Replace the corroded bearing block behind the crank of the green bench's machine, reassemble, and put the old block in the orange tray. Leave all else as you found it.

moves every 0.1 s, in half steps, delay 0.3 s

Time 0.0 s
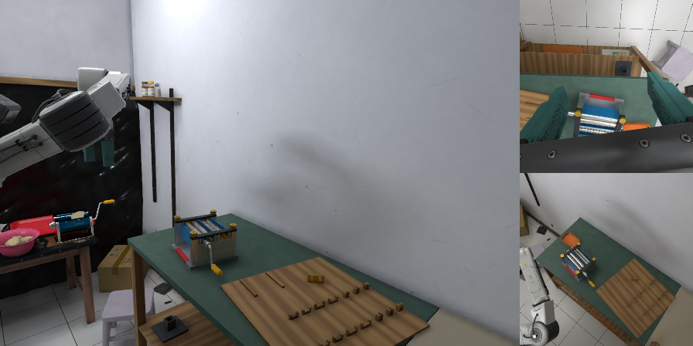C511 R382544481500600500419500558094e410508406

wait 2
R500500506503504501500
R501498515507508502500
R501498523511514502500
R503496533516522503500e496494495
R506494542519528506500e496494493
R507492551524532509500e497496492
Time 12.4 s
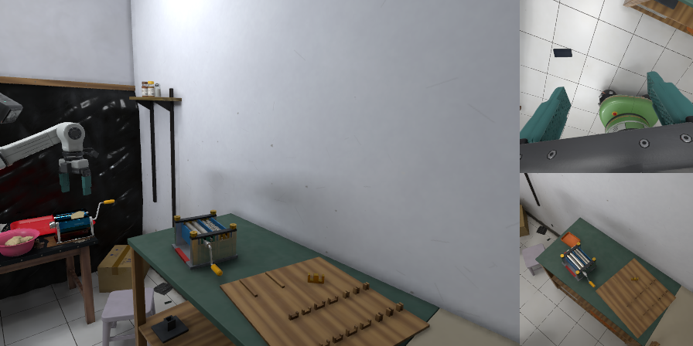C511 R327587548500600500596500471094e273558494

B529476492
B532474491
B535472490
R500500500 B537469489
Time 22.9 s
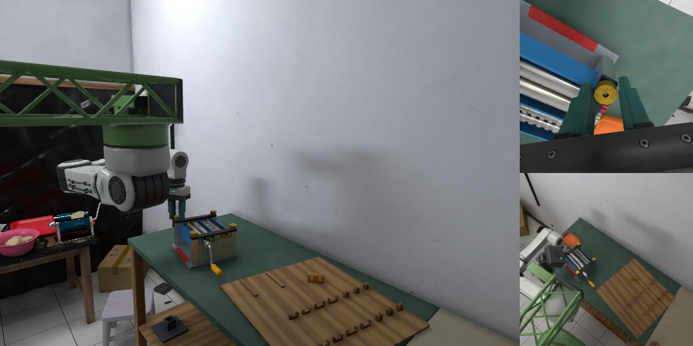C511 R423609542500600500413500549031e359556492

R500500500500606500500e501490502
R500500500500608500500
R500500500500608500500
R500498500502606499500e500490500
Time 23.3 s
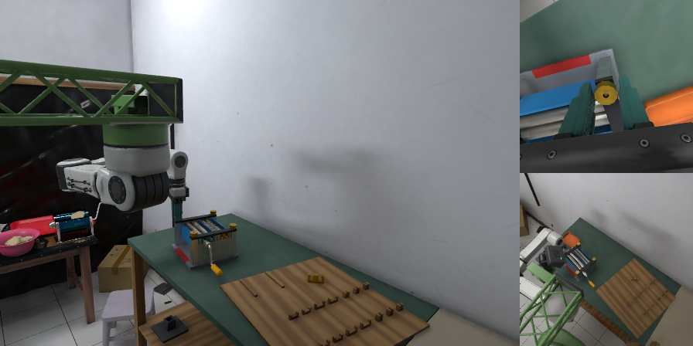C511 R423609543500600500472500596031e358555492

R500498500502606499500
R499498498500606500500
R499500498500600500500e500496500
R500500500500562500500
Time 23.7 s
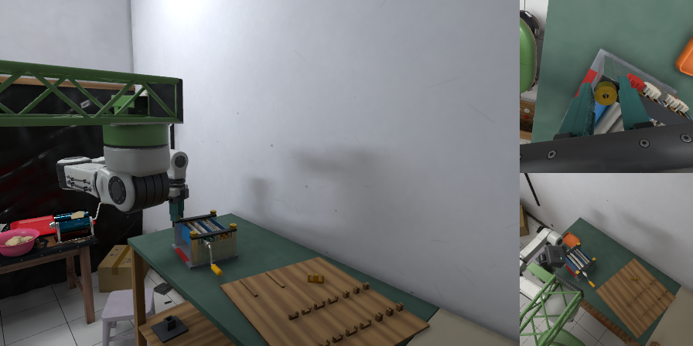C511 R423609543500600500548500587031e358553492

R500500500500524500500
R502500499500504500500
R500498500500500500469
R500500500
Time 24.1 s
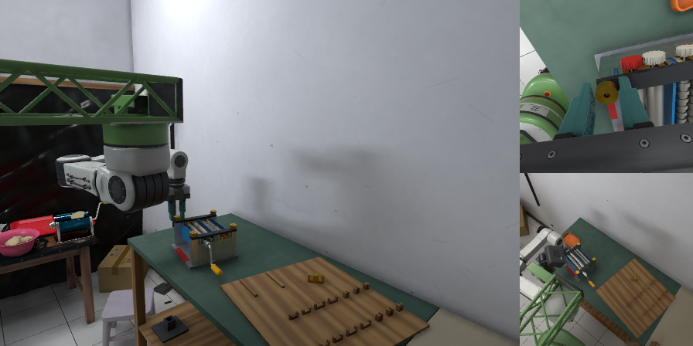C511 R423609543500600500588500547031e358552492

R500500500
hold
hold
hold
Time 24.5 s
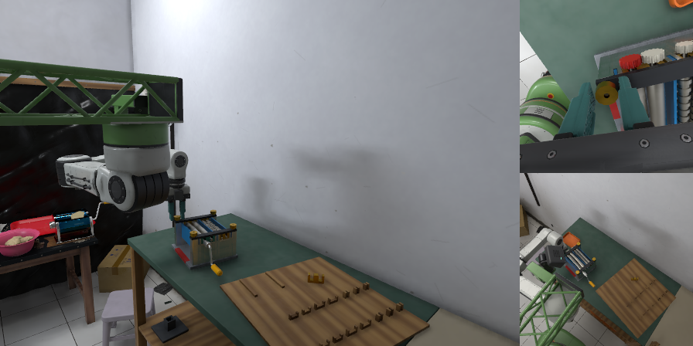C511 R423609543500600500588500547027e358553492

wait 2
R500498500500456500500
R500498500500412500500e500500500
R500498500500394500500
R500498500500394500500
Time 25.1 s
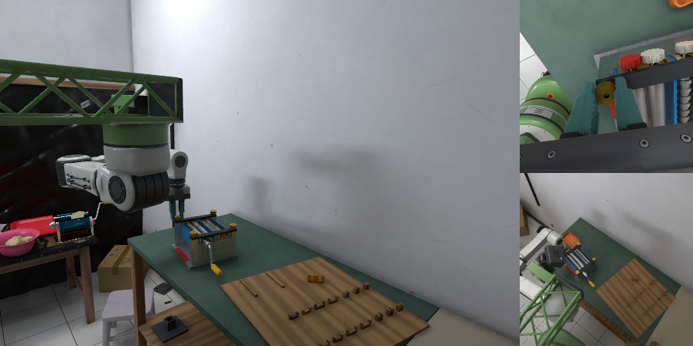C511 R423609543500600500587500550023e358553492

R500498500500394500500e500504500
R500498500500394500500
R500498500500392500500
R500498500500392500500e503506501
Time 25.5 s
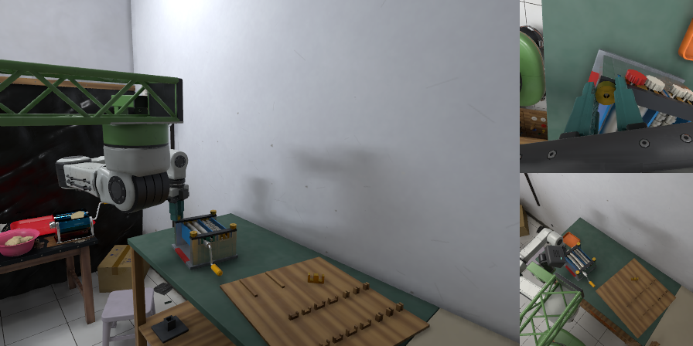C511 R423609542500600500528500596023e358554492

R500498500500394500500
R500498500500394500500e503500503
R501498502498394501500
R501498502498394501500
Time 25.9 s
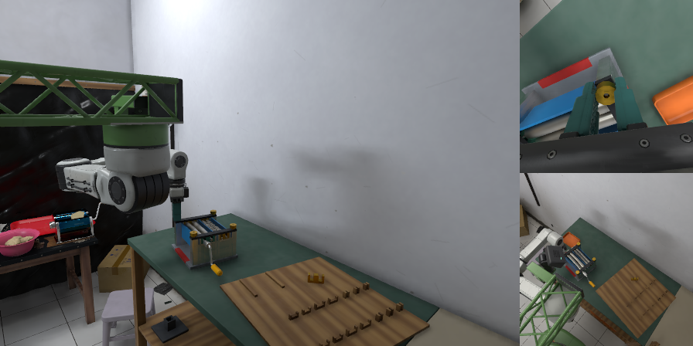C511 R423609542500600501452499588023e358556491

R501498502500392500500e503508501
R501498502500392500500
R499498503500394500500
R499498503500394500500e503508501
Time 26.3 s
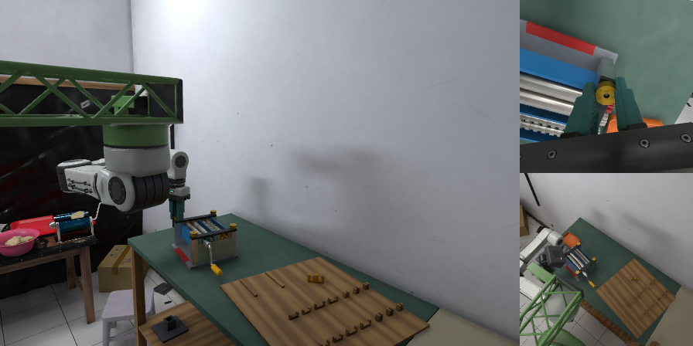C511 R423609542500600500404500528023e359557492

R498498501500392500500
R498498501500392500500e499508498
R498498501500394500500
R498498501500394500500
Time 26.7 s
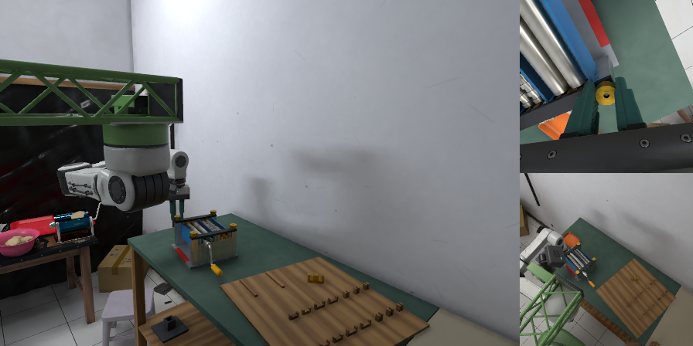C511 R423609542500600500412500452023e359560492

R498498501500394500500e502510499
R498498501500392500500
R498498501500392500500e502510499
R498498501500400500510
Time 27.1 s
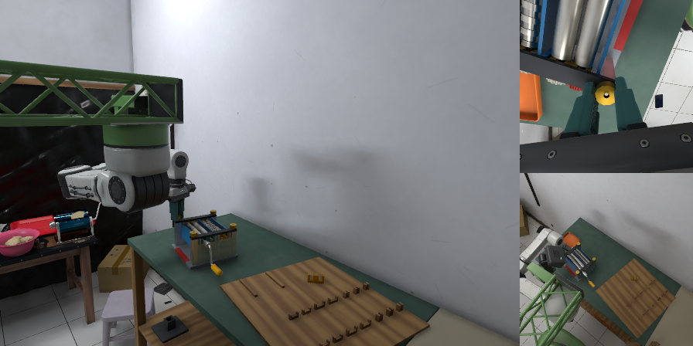C511 R423609542500600500472500404023e359562492

R498498501500438500508
R497498499500476500500
hold
R500500500498508501500
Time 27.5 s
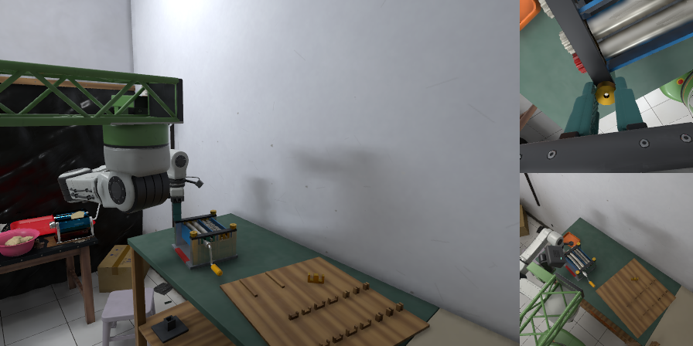C511 R423609542500600500543500410023e360565492

R502500499500544500500e498490501
R500498500500584500500
R499498498500602500500
R500500500500606500500e499484503
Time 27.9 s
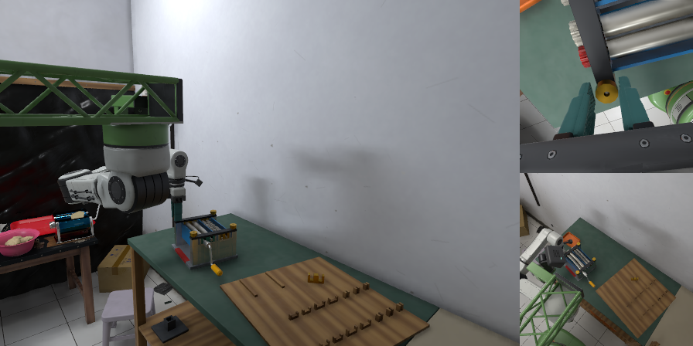C511 R423609543500600500542500409031e360564492

R500500500500606500500
R500498500500606500500e496484499
R500500500500608500500
R500500500500608500500e498486501
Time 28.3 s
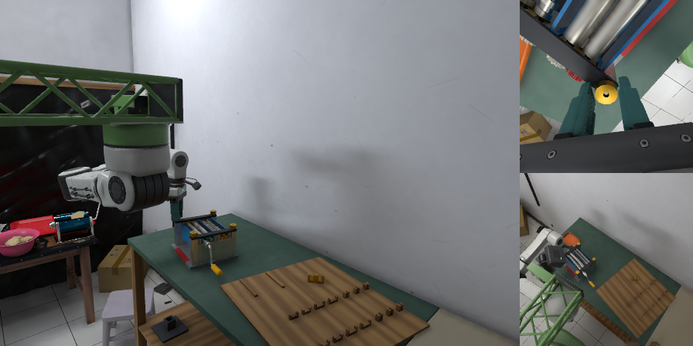C511 R423609542500600500470500405031e359561492

R500500500500606500500
R500498500500606500500
R499500498500606500500e501488502
R500500500500606500500
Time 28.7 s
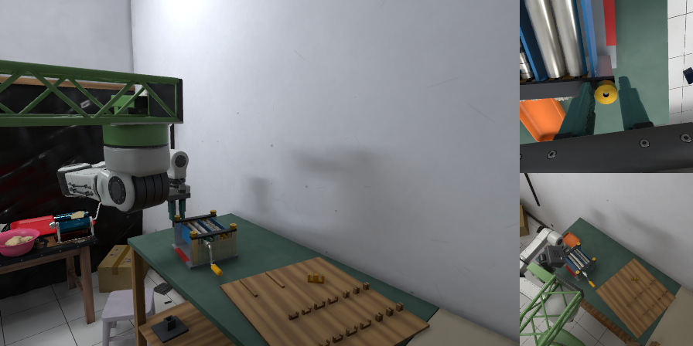C511 R423609543500600500411500454031e359558492

R500498500500606500500
R500498500500606500500e501488502
R500498500500606500500
R500500500500608500500e497490499
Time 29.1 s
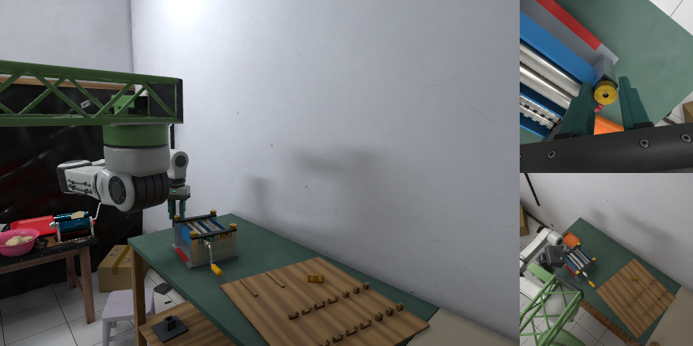C511 R423609542500600500405500530031e359557492

R500500500500608500500
R500500500502606499500e500490500
R500500500502606499500
R499498498500606500500
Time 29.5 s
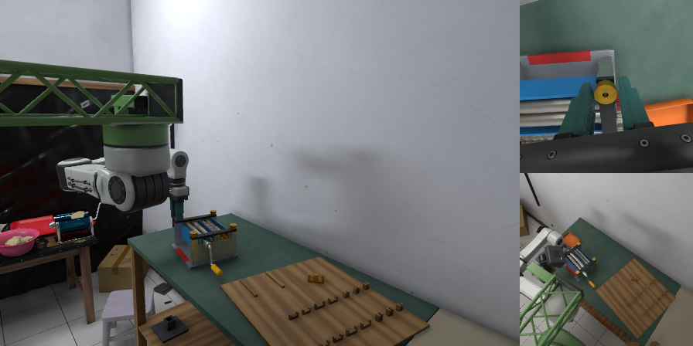C511 R423609543500600500454500589031e358555492

R500498500500606500500e497492499
R500500500500606500500
R500500500500606500500
R502500499500600500500e497494499
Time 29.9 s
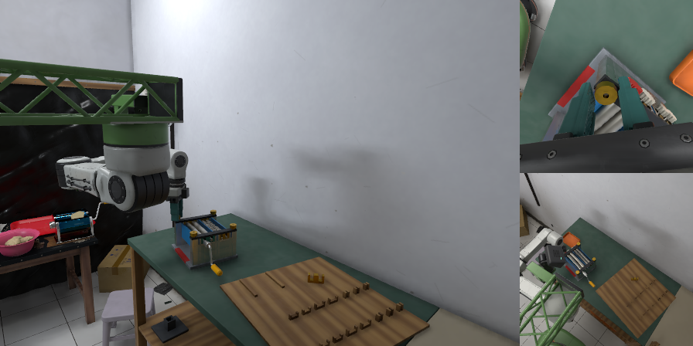C511 R423609542500600500530500595031e358553492

R500498500500564500500
hold
hold
R502500499500500500469
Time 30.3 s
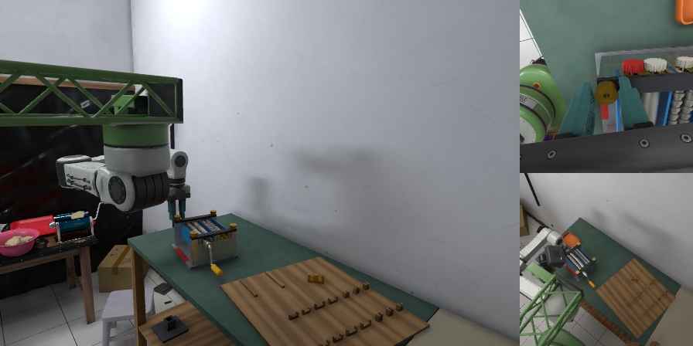C511 R423609543500600500586500551031e358552492

hold
hold
hold
hold
